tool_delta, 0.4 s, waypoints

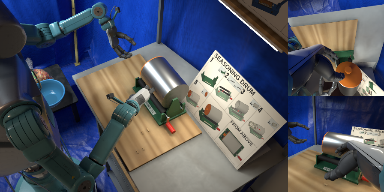R -10 1088 813, -14 76 63, 84 -25 49, 80, tips 15 0 124, 21 94 125, 2 96 126. L -43 1044 1043, 86 21 -45, 32 -93 17, 52, tips 13 -13 124, 21 -80 126, 4 -81 125. Base. Camera 1234, 1 80 60, 100 -1 0

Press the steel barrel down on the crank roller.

R500493500500500500501t500501500i500500500m501499499 L500500501500500500501t500500500i500500500m500499500 B499500500
